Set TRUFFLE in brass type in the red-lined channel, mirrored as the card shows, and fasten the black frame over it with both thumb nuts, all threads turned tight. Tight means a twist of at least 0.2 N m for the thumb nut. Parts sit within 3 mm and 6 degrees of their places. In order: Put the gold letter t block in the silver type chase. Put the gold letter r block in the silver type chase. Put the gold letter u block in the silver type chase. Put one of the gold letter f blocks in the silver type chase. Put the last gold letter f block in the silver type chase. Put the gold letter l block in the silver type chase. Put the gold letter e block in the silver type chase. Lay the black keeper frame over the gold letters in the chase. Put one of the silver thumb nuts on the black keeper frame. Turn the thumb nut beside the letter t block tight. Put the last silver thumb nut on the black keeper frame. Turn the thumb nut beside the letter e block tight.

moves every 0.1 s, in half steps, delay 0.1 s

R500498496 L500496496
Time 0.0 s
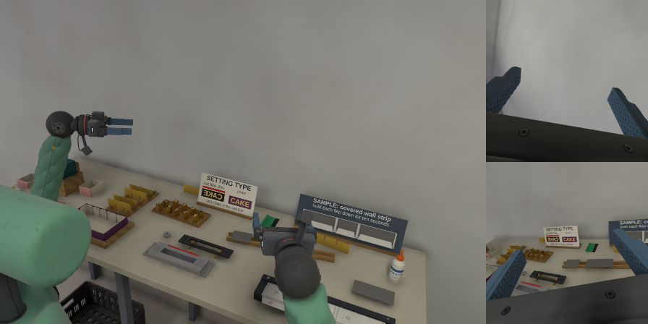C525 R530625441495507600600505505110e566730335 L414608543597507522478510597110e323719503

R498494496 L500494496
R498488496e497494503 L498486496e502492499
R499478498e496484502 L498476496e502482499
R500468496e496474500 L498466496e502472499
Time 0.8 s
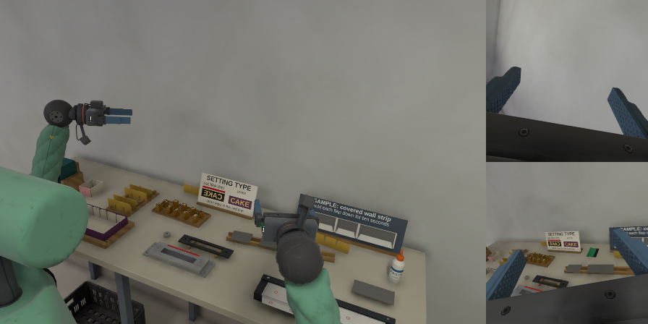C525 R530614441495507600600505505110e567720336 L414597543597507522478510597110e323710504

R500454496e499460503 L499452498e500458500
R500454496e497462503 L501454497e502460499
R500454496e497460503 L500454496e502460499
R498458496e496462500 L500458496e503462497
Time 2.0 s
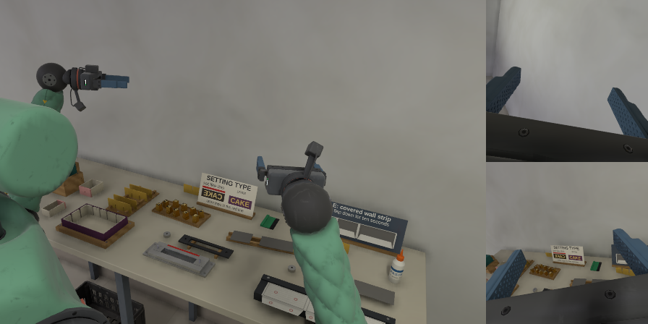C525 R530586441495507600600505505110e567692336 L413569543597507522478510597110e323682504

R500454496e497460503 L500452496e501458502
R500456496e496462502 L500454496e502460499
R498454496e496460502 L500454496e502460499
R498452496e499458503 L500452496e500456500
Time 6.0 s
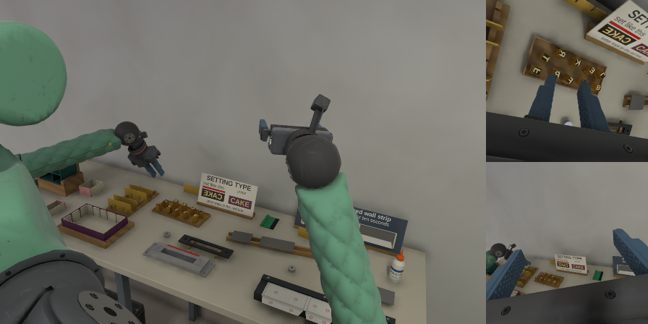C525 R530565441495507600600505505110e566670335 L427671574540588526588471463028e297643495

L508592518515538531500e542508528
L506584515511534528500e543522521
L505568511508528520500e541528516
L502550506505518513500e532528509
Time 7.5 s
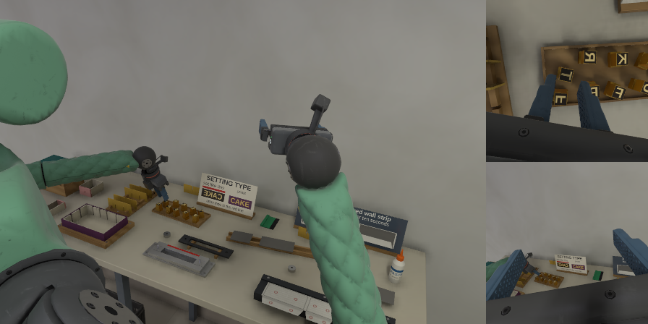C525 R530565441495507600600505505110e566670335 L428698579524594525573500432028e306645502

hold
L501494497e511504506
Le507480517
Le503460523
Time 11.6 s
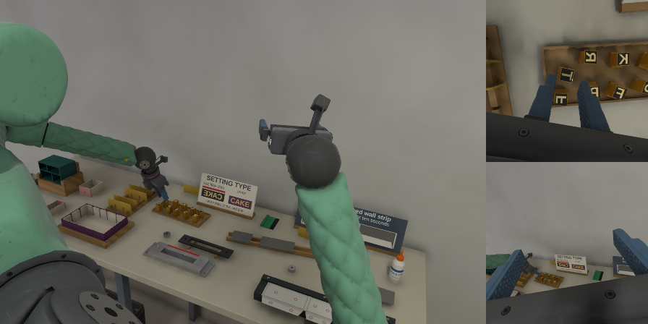C525 R530565441495507600600505505110e566670335 L429699580524594525574500432028e308599517

L505522507
L506520504
L504516500
L504510498
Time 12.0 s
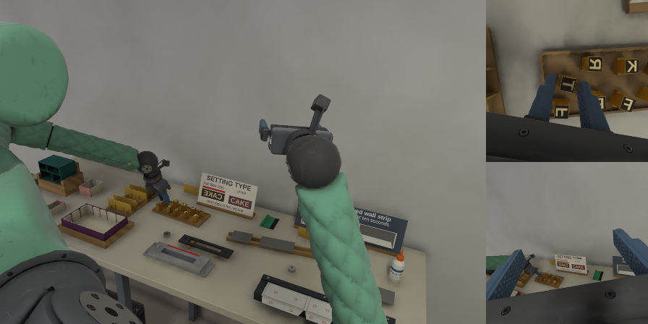C525 R530565441495507600600505505110e566670335 L430705582524594525574500432028e312601519

hold
hold
L499496498501500502472
L499496498
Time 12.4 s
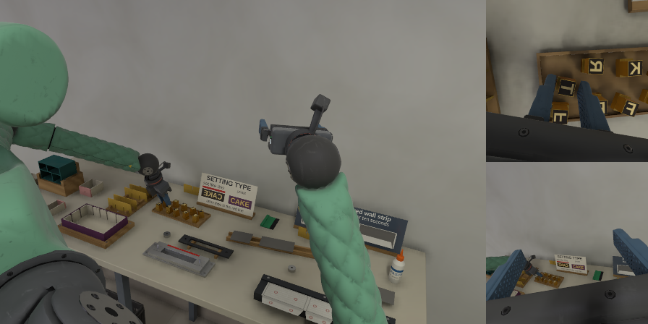C525 R530565441495507600600505505110e566670335 L430707582524594525574500432028e312602519

hold
hold
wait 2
L499482498
L500466496
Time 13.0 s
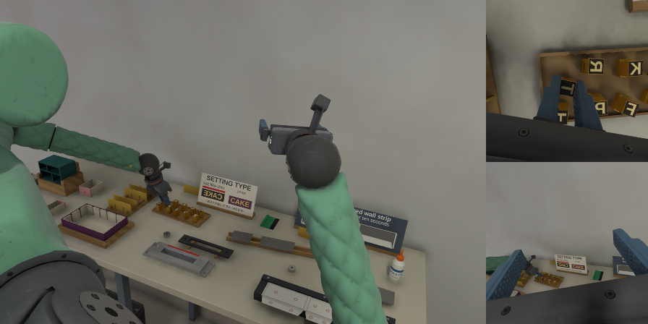C525 R530565441495507600600505505110e566670335 L430707582523594525573500432017e312602520

L505452485499494498500
L512448471497486497500e503488503
L522460450496472495500
L532478431493460494500
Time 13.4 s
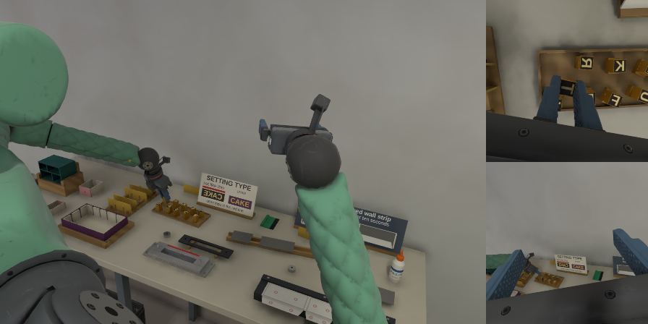C525 R530565441495507600600505505110e566670335 L431699579523594526577499436017e310599519

L535492423492454492500
L537492422492452492500
L536492420492452492500
L534492421492452492500
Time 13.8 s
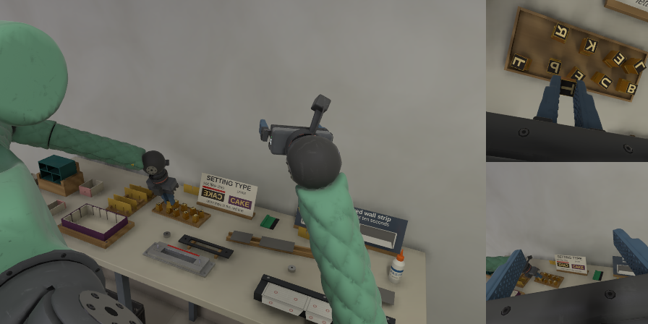C525 R530565441495507600600505505110e566670335 L439696564519594528593492465017e313600520

L536494418492452490500
L537494418492452490500e543516519
L537494416491452489500e544516518
L536494420490454487500e544516517
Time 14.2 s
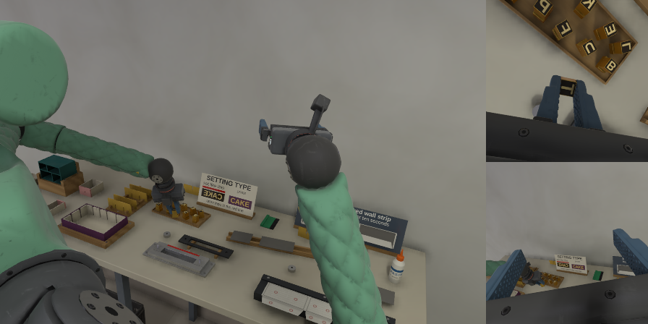C525 R530565441495507600600505505110e566670335 L447695546514595528599484501017e319603523

L534496419488452492500
L534496419487450501500
L531496418487450512500
L527496419488450518500
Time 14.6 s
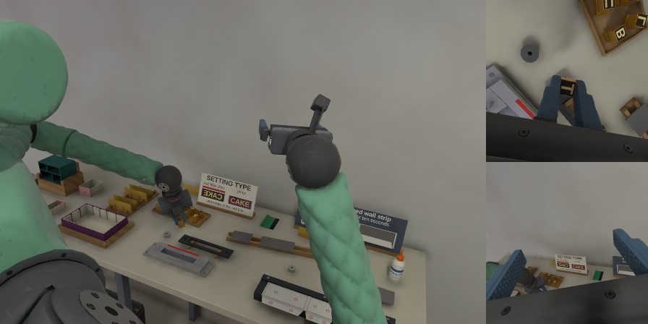C525 R530565441495507600600505505110e566670335 L454695529509596525591481538017e328607526

L528496421492450523500
L526496422495450526500e614528524
L526496422499452524500e612528519
L525494425504454520500
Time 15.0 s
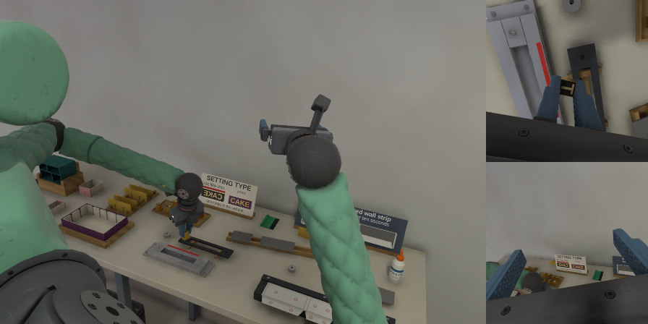C525 R530565441495507600600505505110e566670335 L460695513486597518572498570017e348613531

L523498434506460515500
L521498446508468508500
L516500461506476504500
R498496496 L511502474504484500500
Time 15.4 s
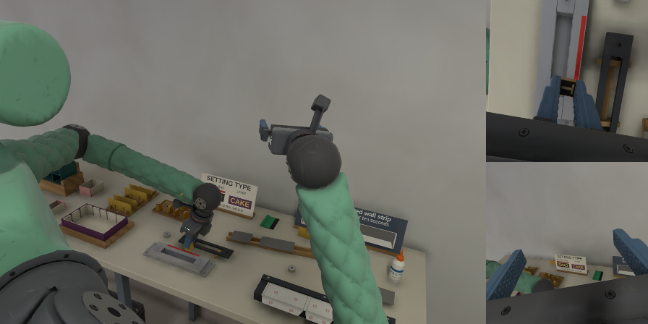C525 R530565441495507600600505505110e566669336 L465695499470594515548502588017e365619533

L505500485
hold
L499496498500500500500
hold
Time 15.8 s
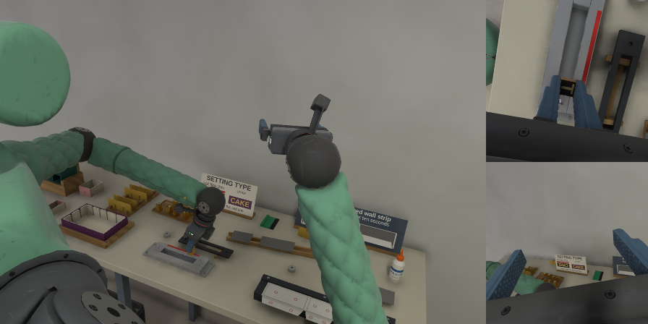C525 R530565441495507600600505505110e566669336 L467696495469594514541500591017e369621533

hold
hold
L501498497
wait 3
L500506496
L501514497
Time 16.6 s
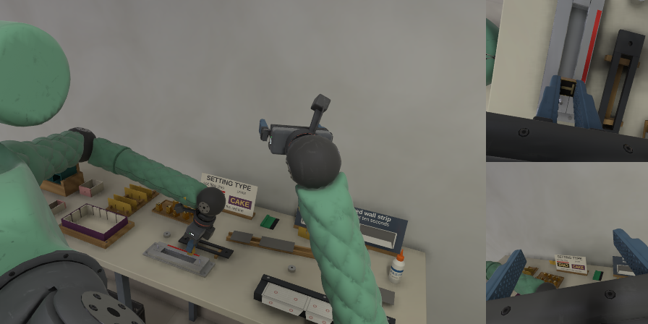C525 R530565441495507600600505505110e566669336 L467696496469594514541500591017e369621533

L501516497
L501514497
L501516497
L503514497
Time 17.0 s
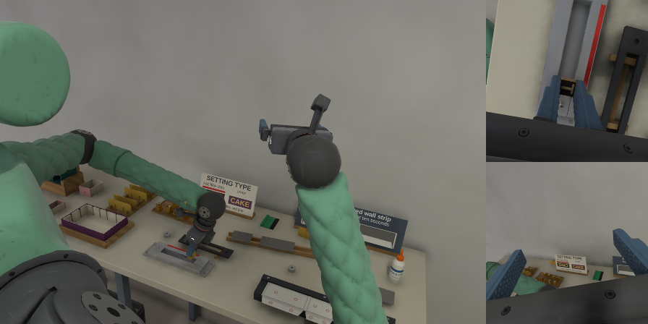C525 R530565441495507600600505505110e566669336 L467700495468594514541500591017e369623532

L502512495
L500512496
L499512498
L499512498
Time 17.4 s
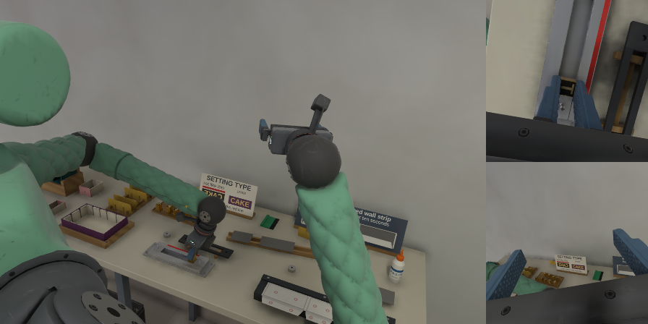C525 R530565441495507600600505505110e566669336 L468704495468594514541500591017e370625532

L499510498
L501508497
hold
hold
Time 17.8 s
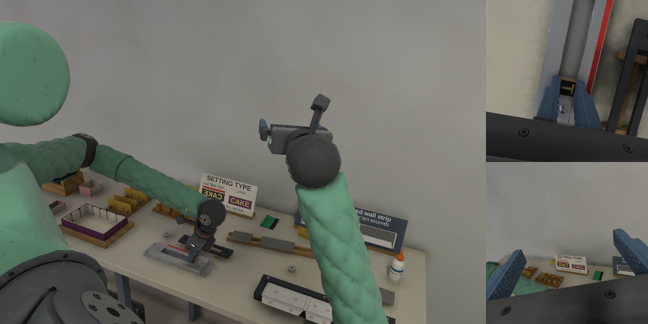C525 R530564441495507600600505505110e566669336 L468706495468594514541500591017e370626531

L499502498
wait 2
L498500496
L498498496500500500510
L498498496500500500508
hold
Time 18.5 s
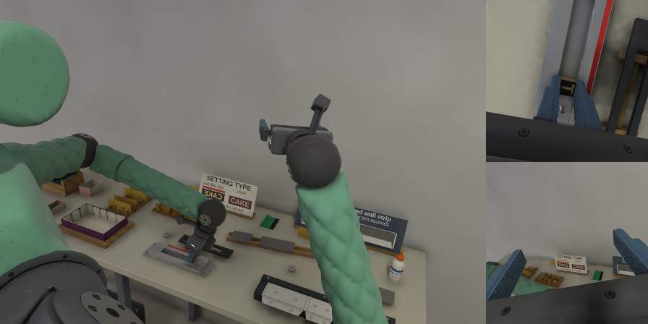C525 R530565441495507600600505505110e566669336 L468706495468594514541500591017e370626531

hold
L501492497
L501476497
L499460503500502500503
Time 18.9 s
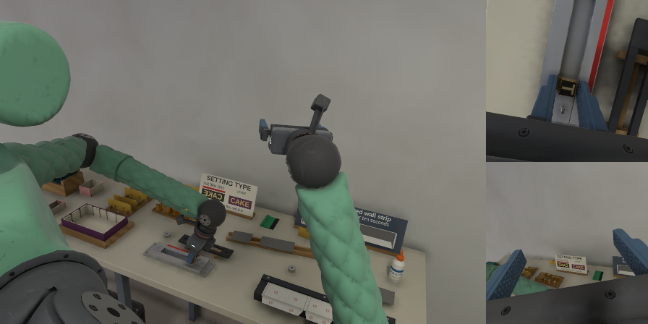C525 R530565441495507600600505505110e566669336 L468706495468594514541500591025e370626531

L491452525497514499500
L481452549494528496500
L477460570492542486500
L476472583495550476500e410454496
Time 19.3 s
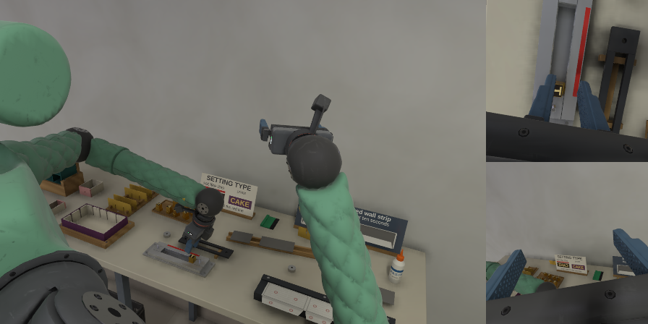C525 R530565441495507600600505505110e566669336 L466697501471595515551502586028e364620533

L474480589501554471500
L477484585506552472500
L478486587511552474500
L476488590513554479500
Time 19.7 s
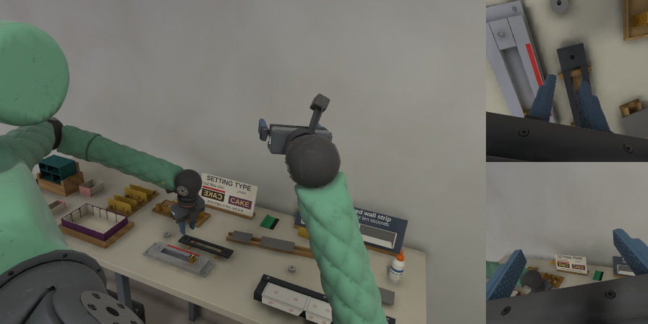C525 R530564441495507600600505505110e566669336 L461693520497598521579489560028e341610530

L473490591514554492500
L469492593514554503500
L466494596513554510500
L464496595512552514500e482484494
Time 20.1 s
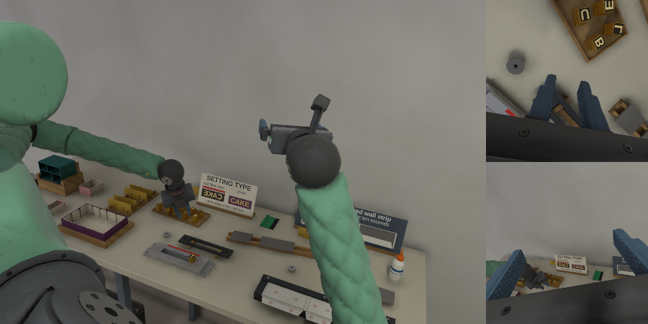C525 R530565441495507600600505505110e566670335 L455691541515595527595479522028e325605525

L464498595512552514500e488484496
L464500595512554514500
L464506591512552513500
L468508585511550511500
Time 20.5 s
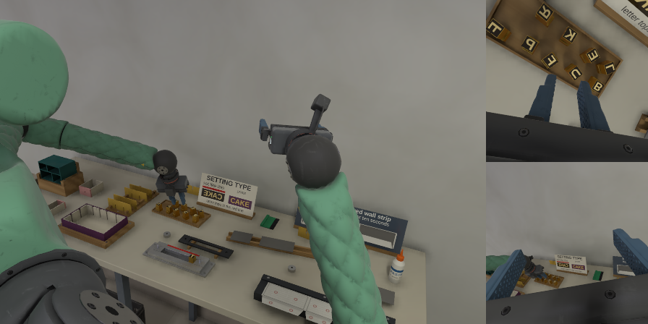C525 R530565441495507600600505505110e566670335 L447692562516594529598489482028e319601523

L473512572508542510500
L479514559506532508500
L485518537505522507500
L491518519504514505500
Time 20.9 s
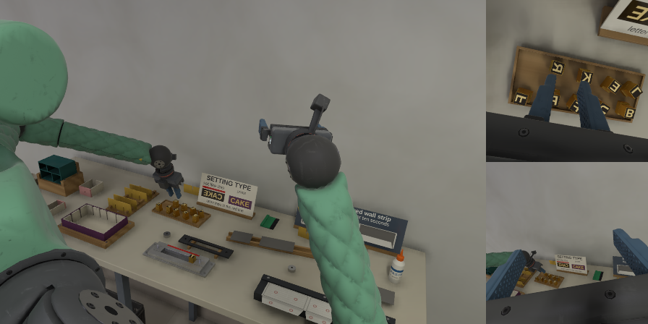C525 R530565441495507600600505505110e566670335 L441695579519594529588497452028e318601522

L496510506
hold
hold
hold
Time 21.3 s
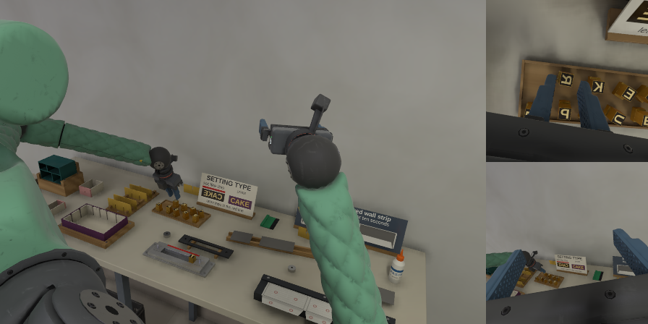C525 R530565441495507600600505505110e566670335 L440698582519594529585500447028e318602523

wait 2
L503506501
L503516503
L507524506
L508528508
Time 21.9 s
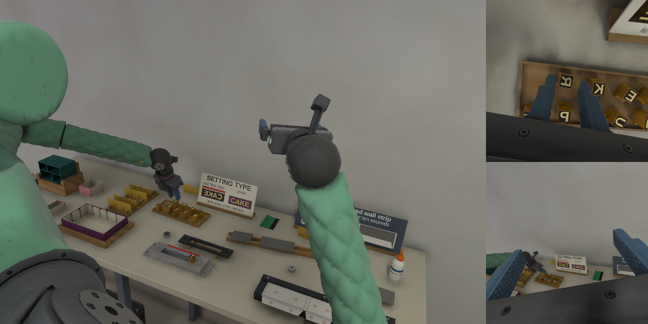C525 R530565441495507600600505505110e566670335 L440700582519594529585500447028e319602523

L506524508
L502516504e524506510
hold
L501496497
